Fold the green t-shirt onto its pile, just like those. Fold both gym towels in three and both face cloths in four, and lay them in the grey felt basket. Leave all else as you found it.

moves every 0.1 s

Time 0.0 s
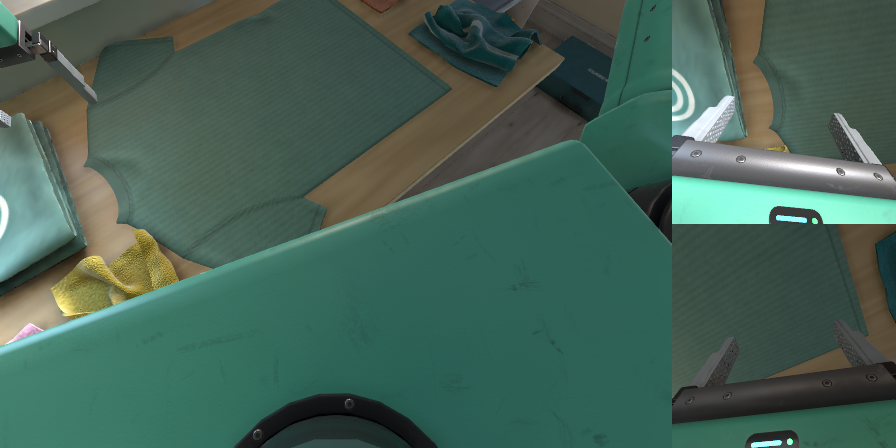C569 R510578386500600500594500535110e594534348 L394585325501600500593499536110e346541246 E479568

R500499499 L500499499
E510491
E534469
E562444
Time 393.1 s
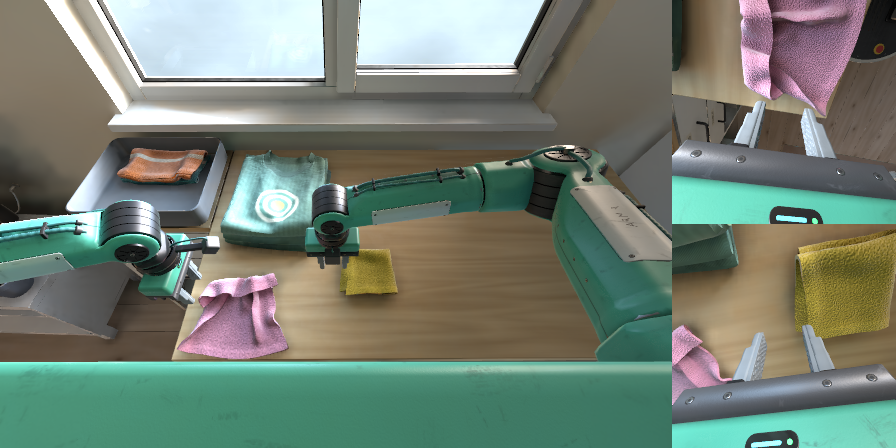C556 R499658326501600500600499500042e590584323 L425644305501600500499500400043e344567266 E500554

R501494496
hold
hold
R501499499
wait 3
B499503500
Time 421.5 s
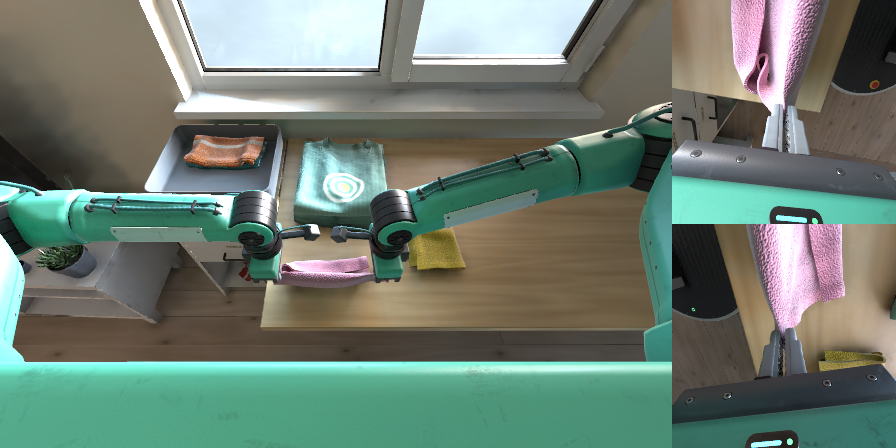C556 R525649317500600500495500600004e611563318 L467649317500600500499500400004e375584306 E500554

R505471521 L505472521
R505472521500502499500 L505472521
R505472521 L504472521
R504472521500502500500 L504473520
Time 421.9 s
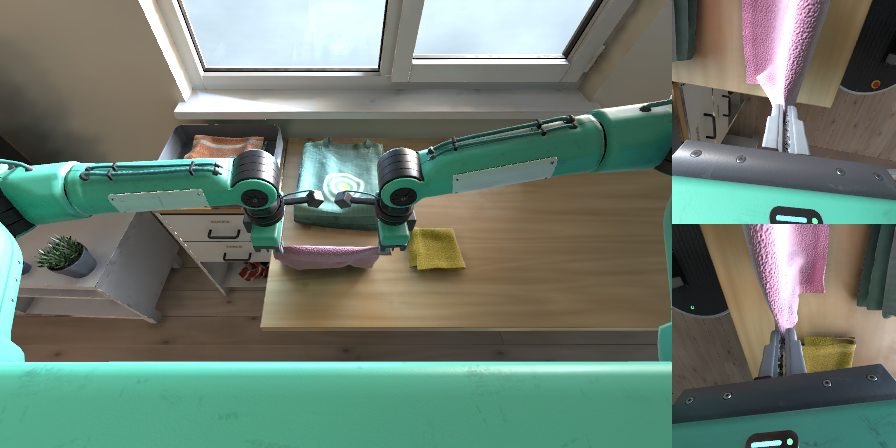C556 R527636326501600500497500600004e614555316 L469637327500600500499500400004e378578310 E500554

R504474520 L504474520e506483509
R505474521 L504474521
R505474521500501500500e501486498 L504474521
R504475521501502500500e501485498 L504475521
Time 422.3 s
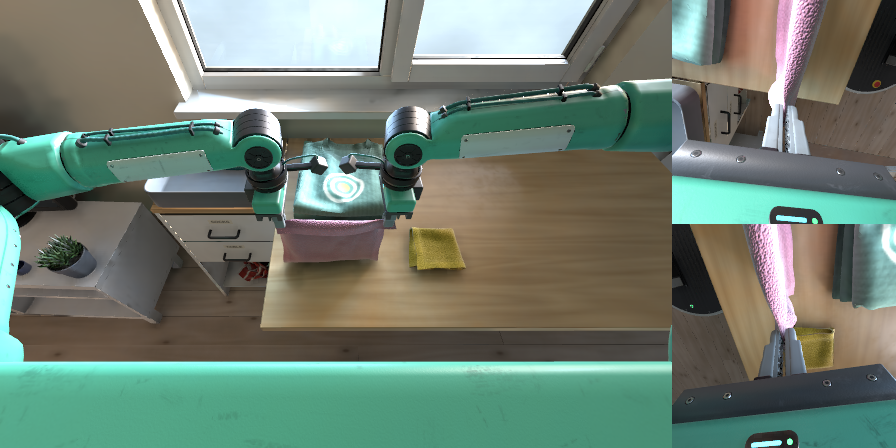C556 R529625336500600500499500600004e616548314 L471626337500600500499500400004e381571313 E500554

R504476521e499488499 L504476521
R504479519500502500500e500493499 L503479519
R503481517e498493500 L503482516
R503486513 L503485513
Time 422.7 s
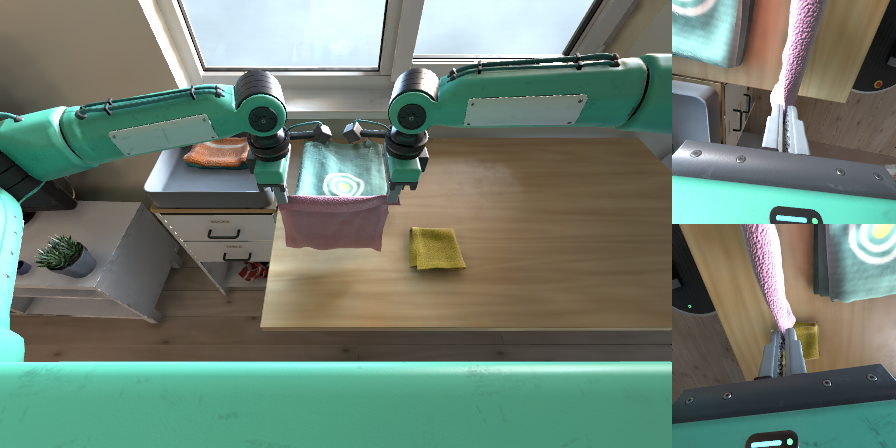C556 R530616345500600500501500600004e616543313 L473617345500600500499500400004e384566316 E500554

R502489510 L502488510
R501492507 L501492507
R500495503 L501495503
R500497501 L500498501
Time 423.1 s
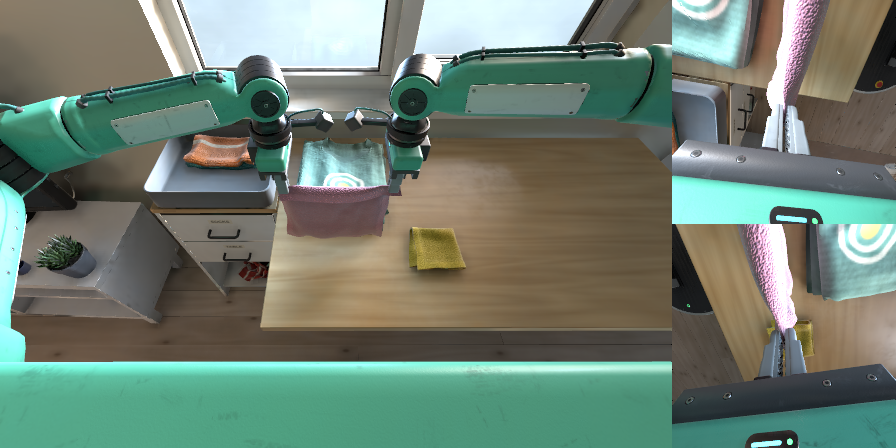C556 R531614348500600500501500600004e616542313 L473614348500600500499500400004e386564317 E500554

hold
hold
hold
R500500498500501500500
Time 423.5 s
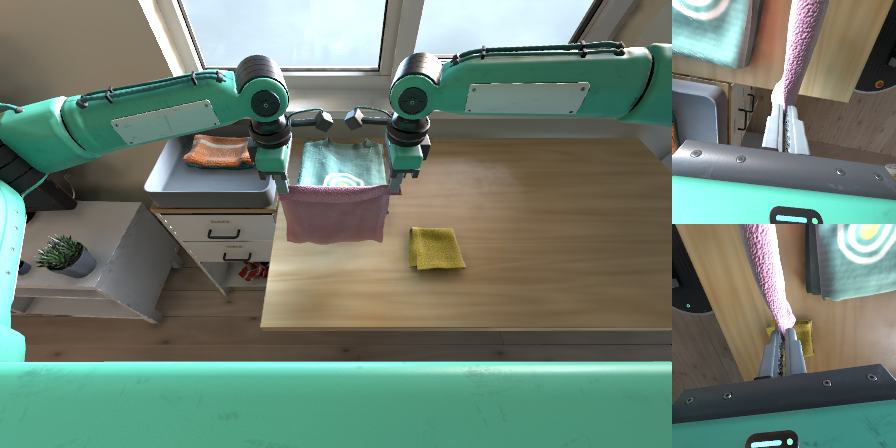C556 R531613348500600500501500600004e616542313 L473614348500600500499500400004e386564317 E500554

hold
hold
L499499498
hold
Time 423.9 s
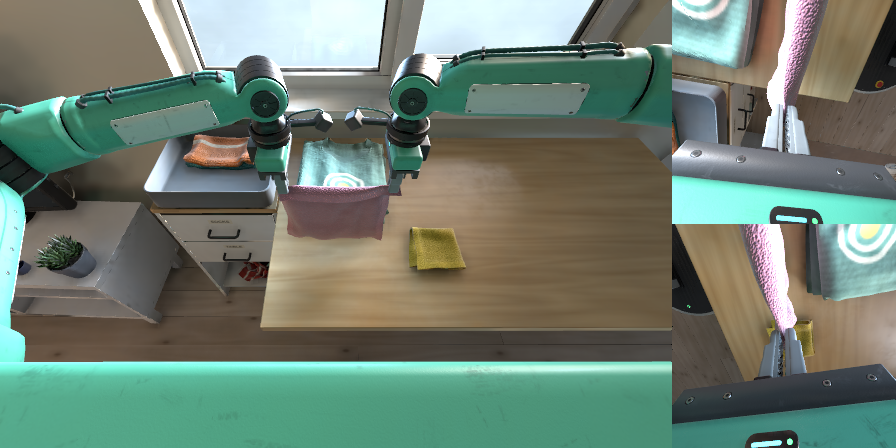C556 R531614348500600500501500600004e616542313 L473614348500600500499500400004e385564317 E500554

L500499499
hold
hold
hold
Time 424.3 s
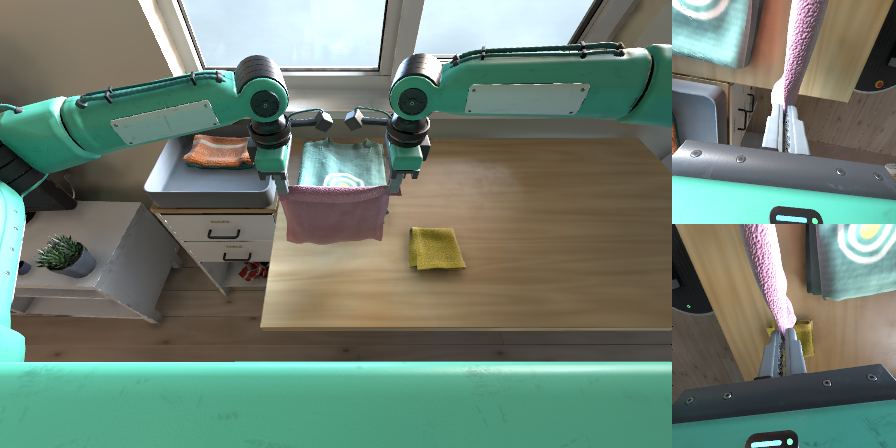C556 R531614348500600500501500600004e616542313 L473614348500600500499500400004e386564317 E500554

hold
hold
hold
hold
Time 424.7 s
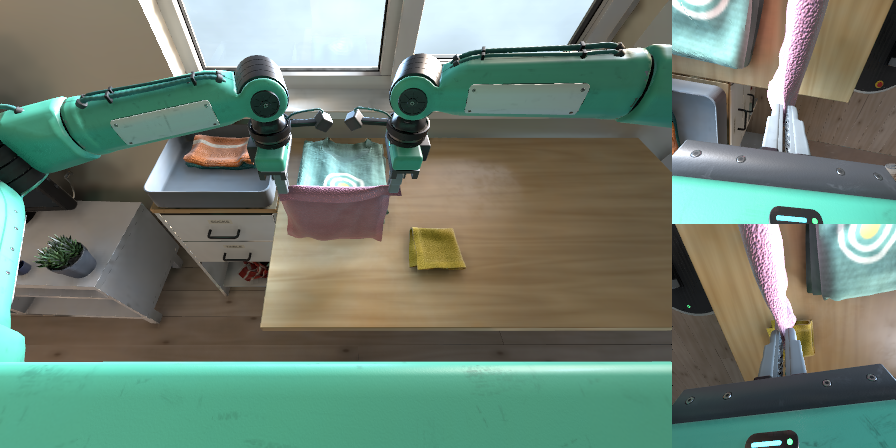C556 R531614348500600500501500600004e616542313 L473614348500600500499500400004e386564317 E500554

hold
hold
hold
hold
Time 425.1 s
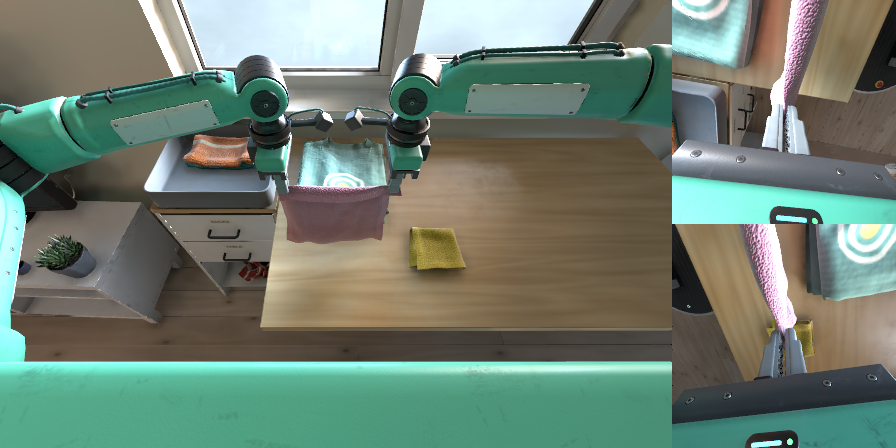C556 R531614348500600500501500600004e616542313 L473614348500600500499500400004e386564317 E500554

hold
hold
hold
hold
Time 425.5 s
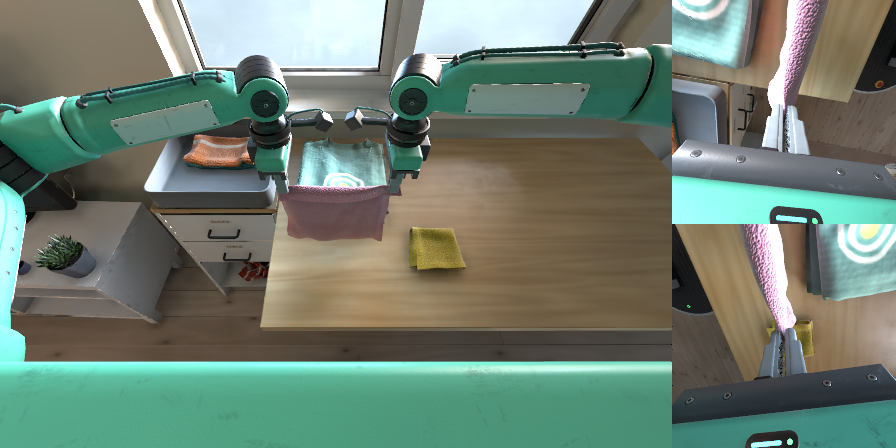C556 R531614348500600500501500600004e616542313 L473614348500600500499500400004e386564317 E500554

hold
hold
R500501498 L500501498
R500503497 L500503497
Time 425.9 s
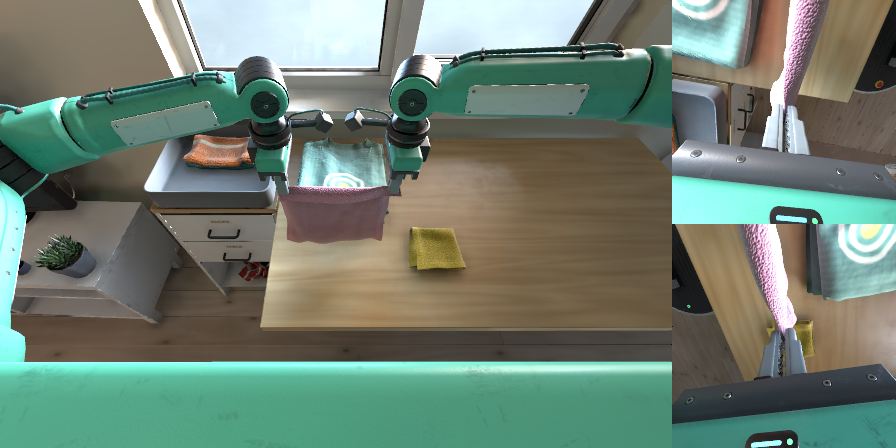C556 R531614348500600500501500600004e616542314 L473614348500600500499500400004e386564317 E500554

R500506495 L500506495
R500509493 L500509492
R500513491 L500513490
R500516488 L501516487499500501500
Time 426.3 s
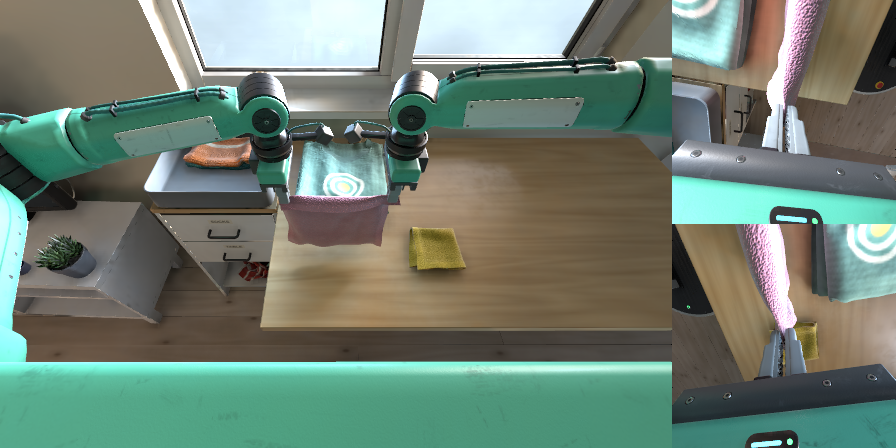C556 R531618345500600500501500600004e616544314 L473619345500600500499500400004e385567317 E500554

R500519484 L500518484
R501520482500500500500e502508500 L500519482
R500520479e501506500 L500519479
R500519477e501509500 L500519477
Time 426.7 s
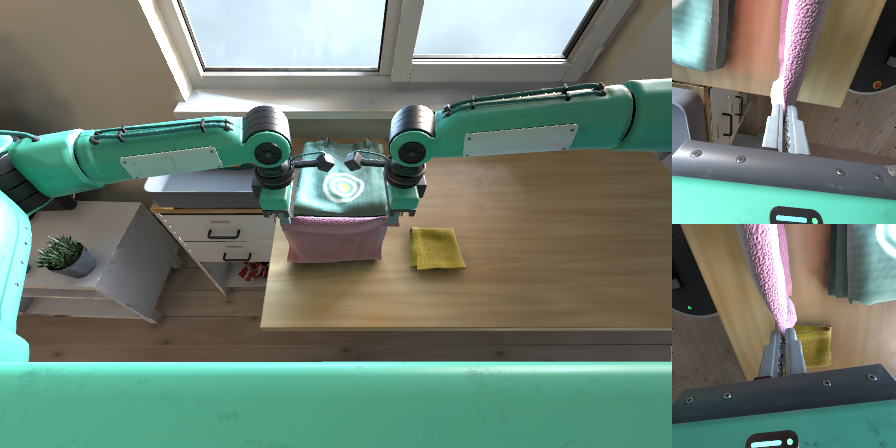C556 R531628336500600500501500600004e617548313 L473628336499600499499499400004e384571315 E500554

R500518476 L500518476
R500517475 L500517475
R500518474 L500517475
R500517475 L500517475e497509496
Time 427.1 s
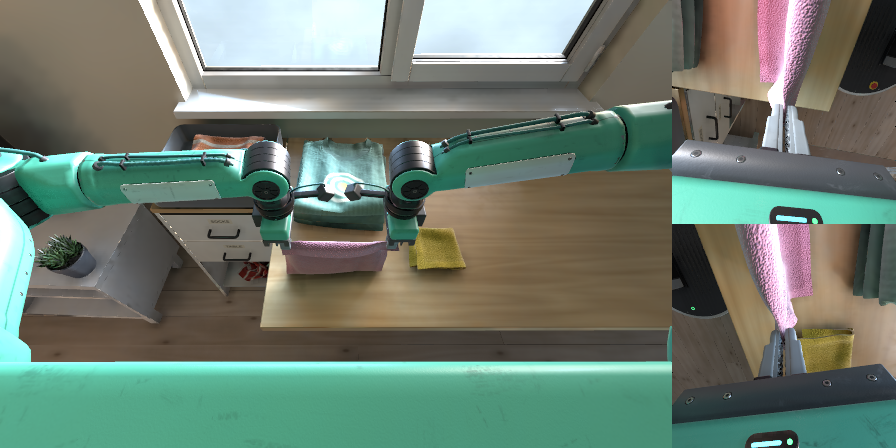C556 R531636325500600500501500600004e618553313 L473637326499600499499499400004e382576313 E500554

R500516475 L500517475e497509496
R500517474 L500516475e498511496
R500517475 L500516475e499512496
R501517475 L500517475e499512496
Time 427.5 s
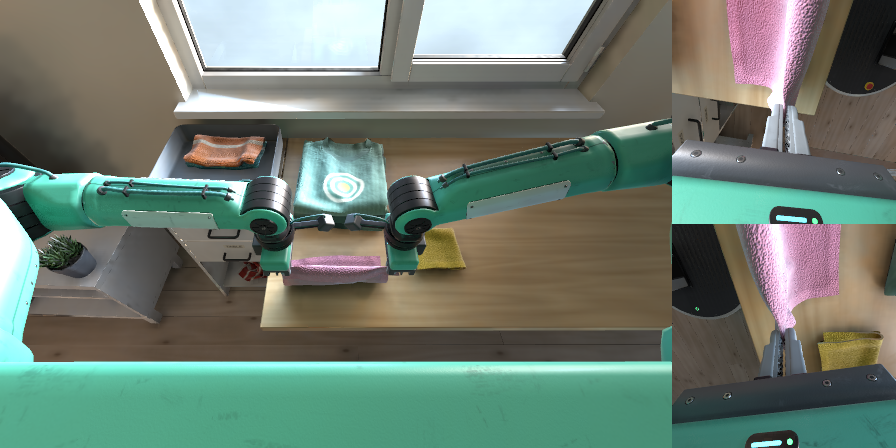C556 R531644315500600500501500600004e618558314 L473645315499600499499499400004e382581312 E500554

R500516475 L500516475
R500516475 L500516475
R500516475 L500516475
R500516475 L500516476
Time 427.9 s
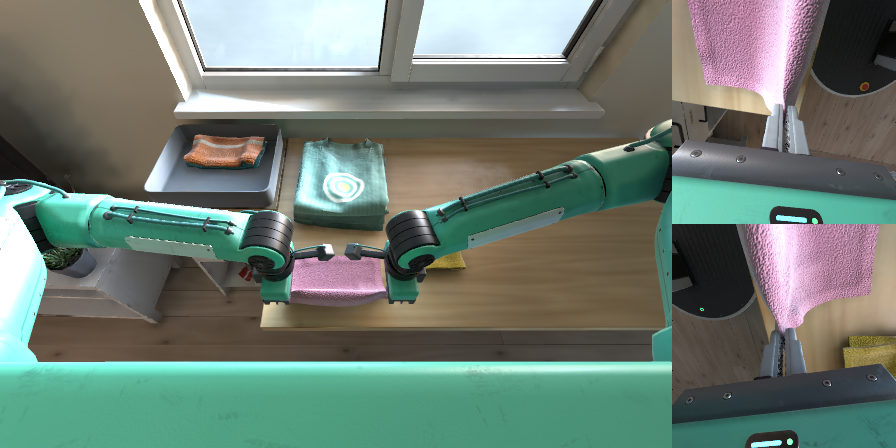C556 R530652304500600500501500600004e617564314 L473652304499600499499499400004e382587310 E500554

R500514478 L500513478
R500511481 L500511481
R501509485 L500509484500500499500
R500507487e495504502 L500507488
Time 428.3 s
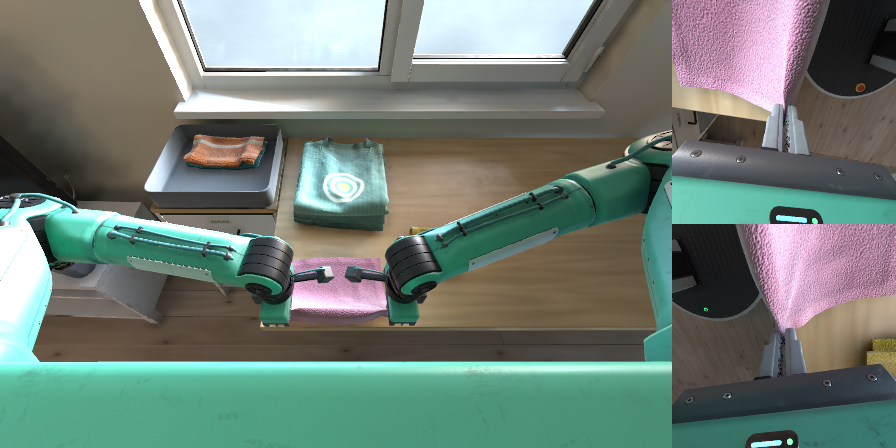C556 R530657296500600500501500600004e616570314 L473657296500600499499499400004e382592308 E500554

R500504491e495501502 L500504492
R500502495e498503500 L500502495
L500501497
hold
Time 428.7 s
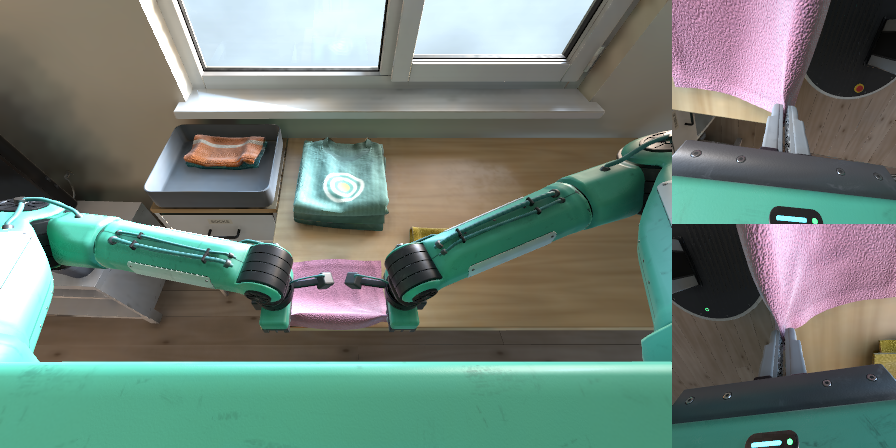C556 R530658294500600500501500600004e615571315 L473658295500600499499499400004e382594307 E500554

hold
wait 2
R500500501 L500499501
R500500502499500500500 L500499503499500500500
R500499505497500499500 L499499505497500501500
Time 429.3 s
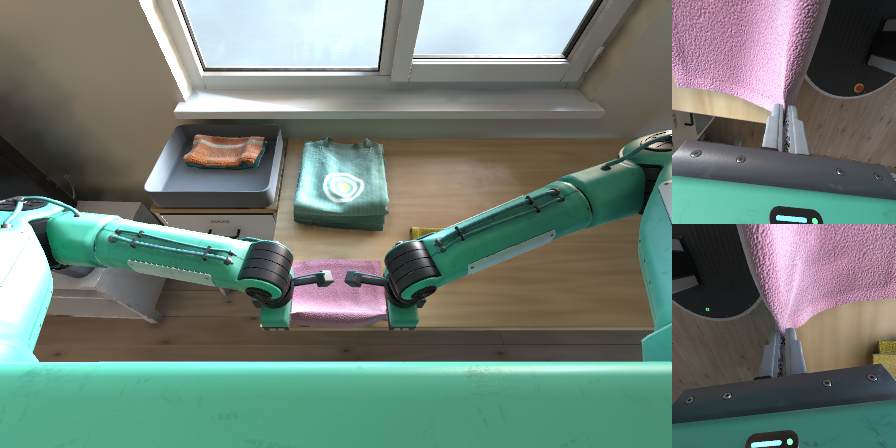C556 R530658295500600499500501600004e615571315 L473658296500600498499498400004e382593307 E500554

R499499508495500499500 L499499508495500501500
R498499511494501500500 L499500511494500500500
R498500514492501501500 L498500513493500500500
R498500515491500500500 L498500515492500500500
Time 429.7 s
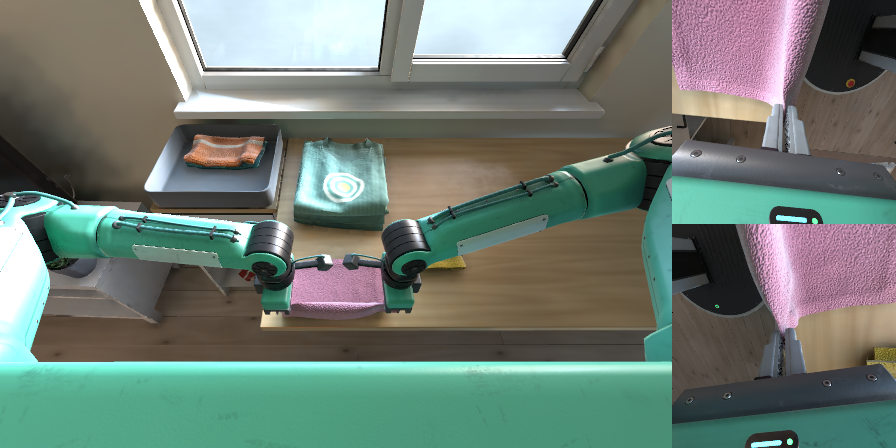C556 R530658301500599488501512599004e615569315 L472658301499599488499488401004e381591308 E500554

R498500516491500500500 L498500516491500500500
R497500517490500500500 L498500516490500500500
R498501516490500500500 L498501516490500500500
R498503516490500500500 L498502515490500500500
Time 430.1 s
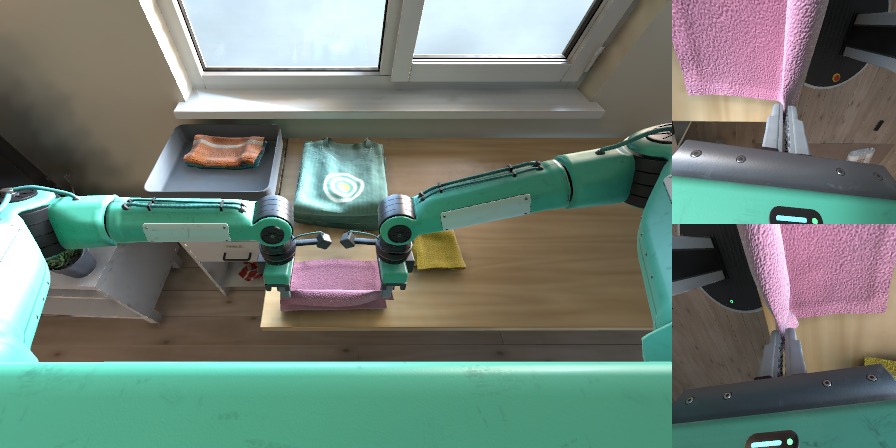C556 R529659308500597475501525597004e614569315 L472659308499597475499475403004e382590308 E500554

R498504516489500500500 L498504514490500500500e506498505
R498506515489500500500 L498506514490500500500
R498508515490500500500 L498508513489500500500
R498509514490500500500 L498509512489500500500
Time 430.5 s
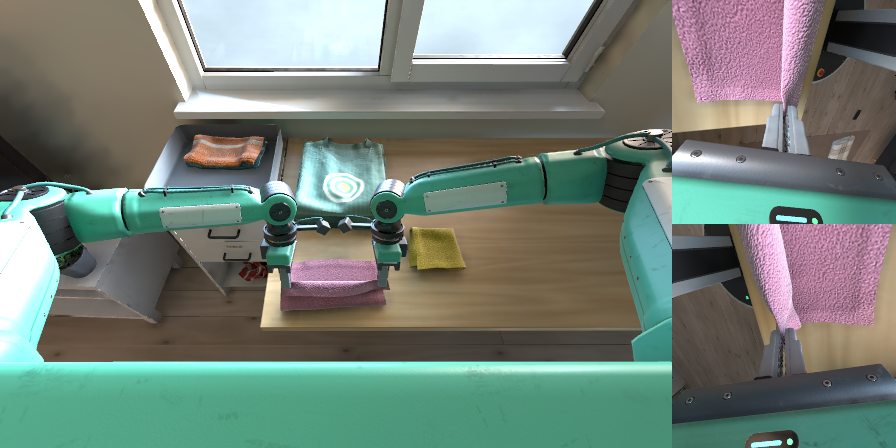C556 R528663316500591458501542591004e610573317 L471663315499591458499458409004e385591310 E500554

R498509513490500500500 L498509512490500500500
R499510513491500500500e485511505 L499510512492500500500
R500511512492500500500e484512505 L499511511492500501500
R499511511492500500500e486514503 L500511510492500501500
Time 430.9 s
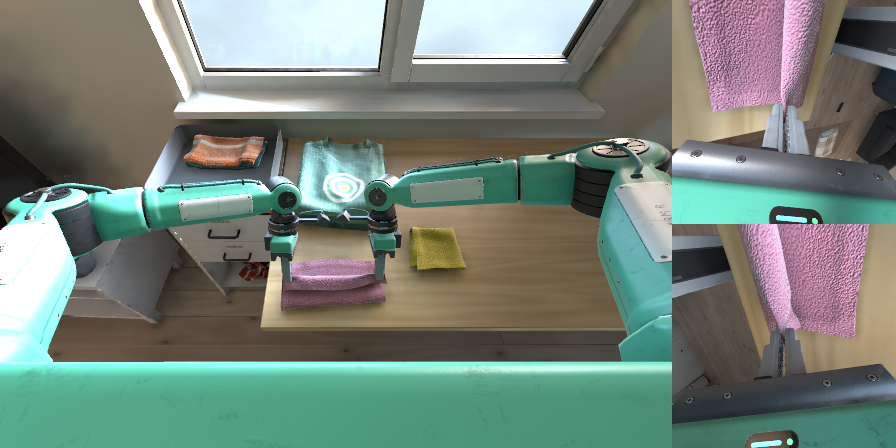C556 R528668322500584446500554584004e604578319 L470667321499584446500446416004e390594312 E500554

R499511509493500500500e486513503 L500511509493500500500
R500509507495500500500 L500510507495500500500
R500507504496500500500 L499508504496500500500
R500505502497500500500 L499505502
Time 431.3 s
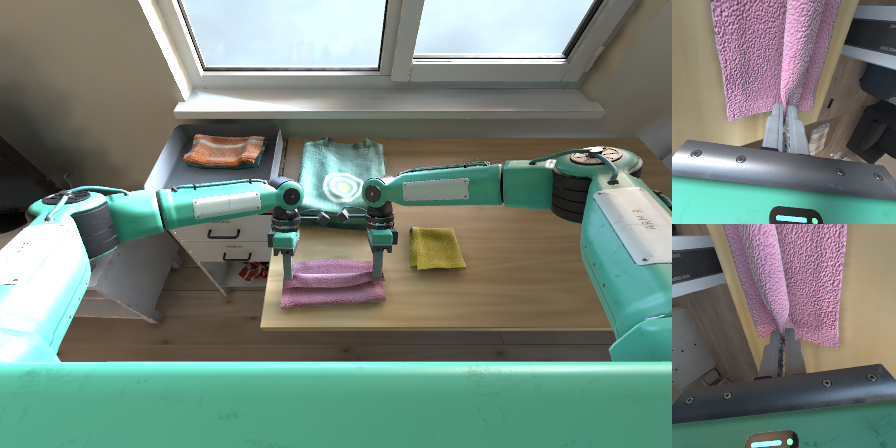C556 R527672325500580439500561580004e600582319 L470672324499580440500440420004e394597313 E500554

R500503502498500500500 L500502501499500500500
L500500500499500500500
R500500499
hold
hold
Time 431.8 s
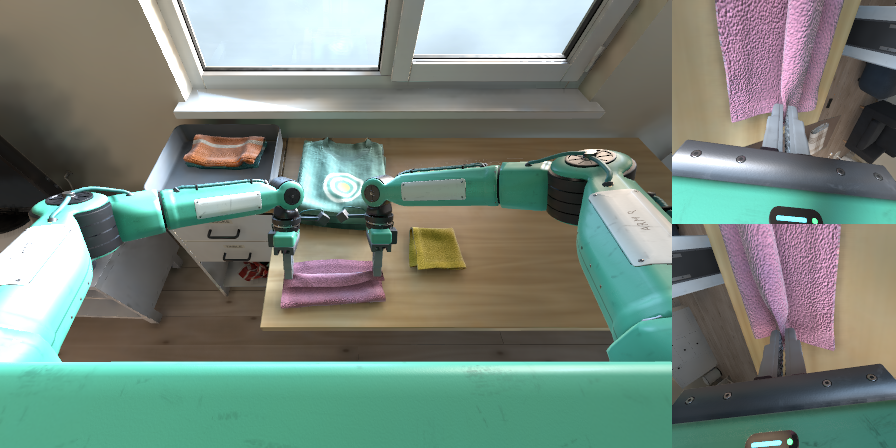C556 R527672326500579439500561579004e599584320 L470672324499579439500439421004e395597313 E500554

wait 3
R500499500 L500499500499500500500
R500499501500501500510 L500499501499500500510
L500499501500500500500
R500499500501500500517 L500499500502500500512
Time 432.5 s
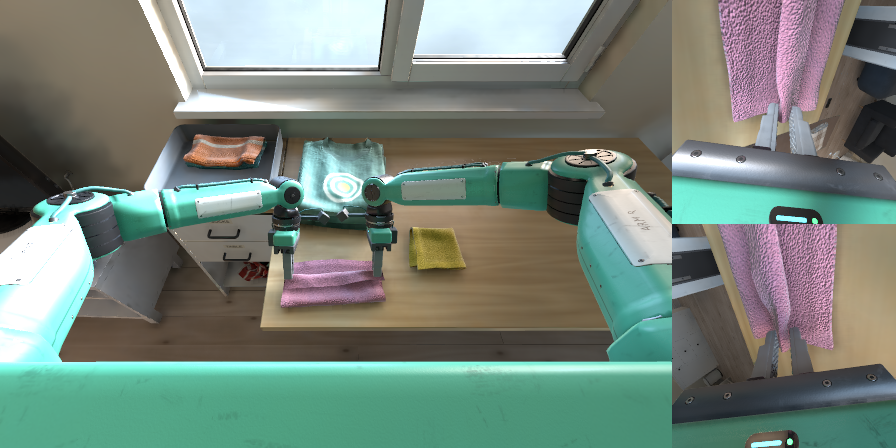C556 R527672327499579439501561579014e599584320 L470672325499579438500438421014e395597313 E500554

R500499501503500500500 L500500500503500500500
R500500501505500500510 L500502501505500500510
R500500502508500500500 L500501503508500500500
R501499503510500500500 L500499503509500500500
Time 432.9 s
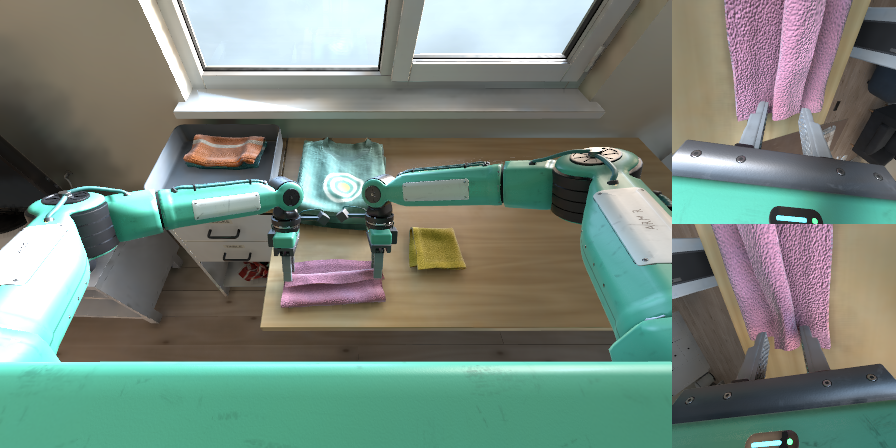C556 R527673327499584445501555583036e600582319 L470673326499584445499445416036e394597313 E500554

R501499502507500500500 L501498502507500500500
R500500500504500500500 L500499500505500500500
R500500500505500500500 L500500500505500500500
R500500500506500500500 L500501501506500500500
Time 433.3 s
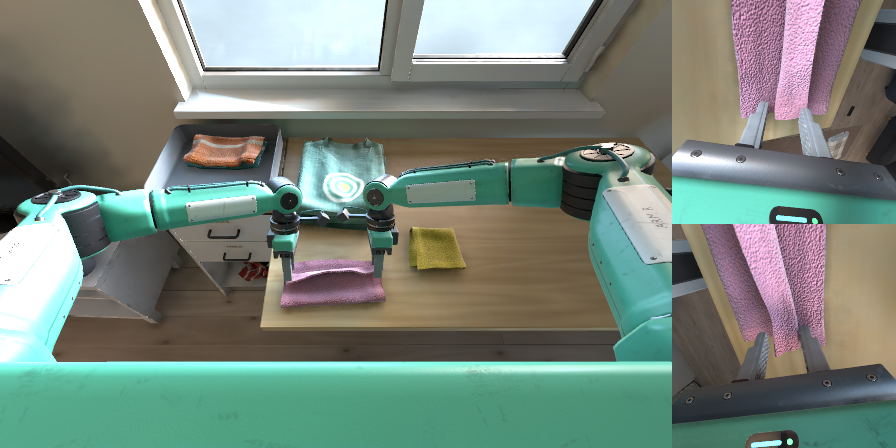C556 R527673328500588452501548588036e602580319 L470673327499588452499452412036e392595312 E500554

R500501502508500500500e501493501 L500501502508500500500
R500502504511500500500 L500501503510500500500
R500502506513500500500 L500501506512500499500
R500502508513500500500 L500502508513500499500
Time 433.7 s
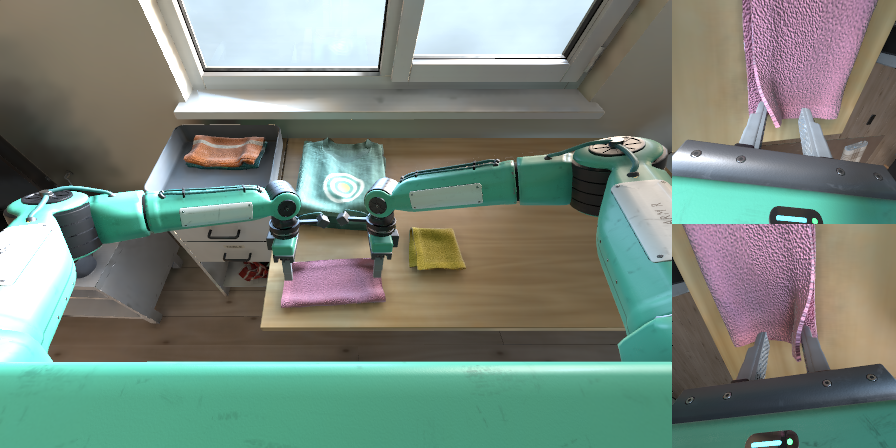C556 R527674330500594465501535594036e604577319 L470674328499593464499464407036e389594311 E500554

R500501510513500500500 L500502510514500500500e496494501
R500501512513500500500 L501501512514500500500
R501501518513500500500 L501500518513500500500
R501500523512500500500e498494502 L500500522512499500500
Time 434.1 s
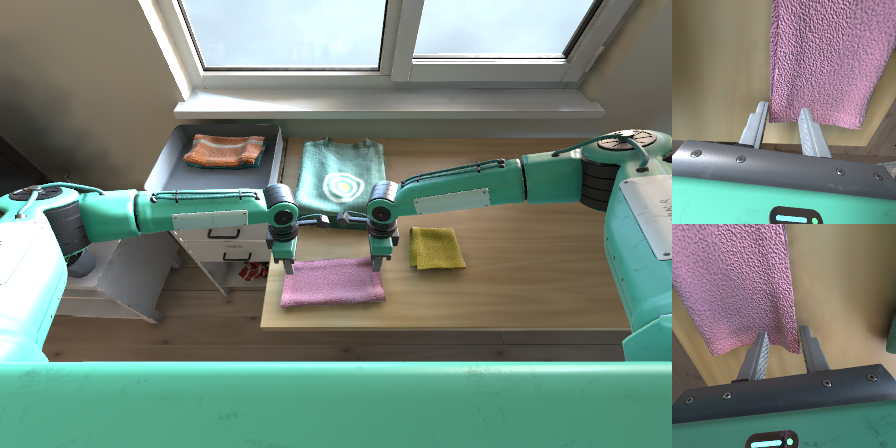C556 R527675337500599487501513599036e605574319 L470675335500599487499487401036e387592311 E500554

R500499521511500500500e496493503 L500500520511500500500
R500496515509500500503 L500497515509500500503
R502486507505500500500 L500486508505500500500
R504477502502501500500 L500476503
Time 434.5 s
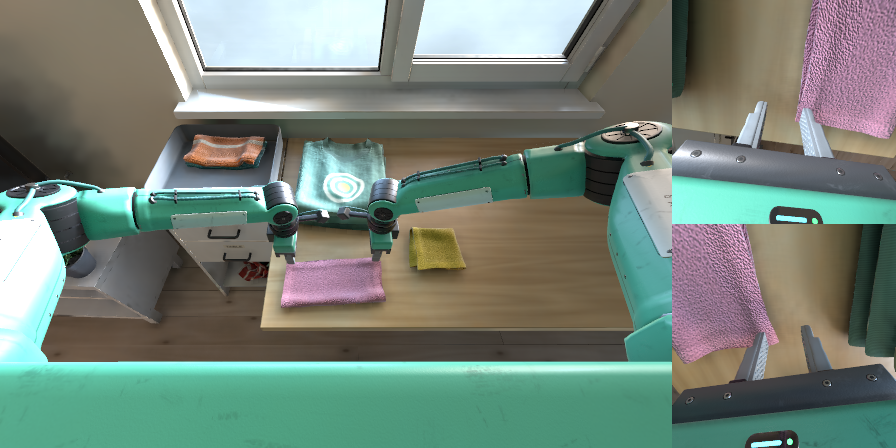C556 R528674343500600499501501600039e605571319 L470674342500600499499499400039e387590311 E500554

R505474500501504500500 L500474499500496500500
R507477499500507500500 L500477495500492500500
R508479498499508500500 L501480493500492500500
R509482498499508500503 L501482491500493500503
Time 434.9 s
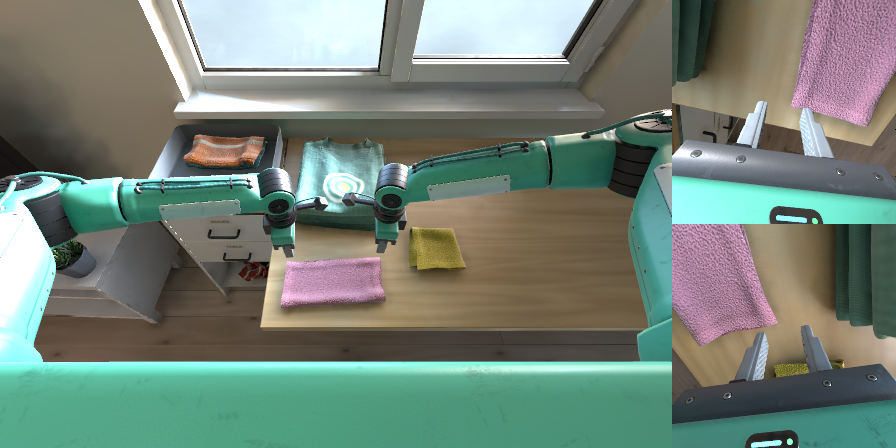C556 R531662344500600500510500600039e610566318 L471662341500600500508500400039e385587312 E500554

R508485498500506500500 L501485491500494500500
R506488498500505500500 L501488492500495500500
R504492498500503500500 L501492494500496500500
R503496498500502500500 L501495496
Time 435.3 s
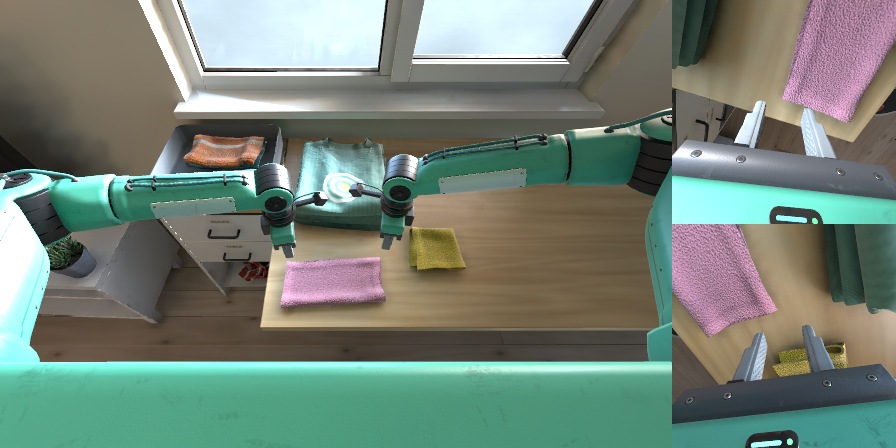C556 R533657344500600500518500598042e614563316 L471657338500600500516500401042e383585311 E500554

R502498499
hold
R500499499
hold
hold
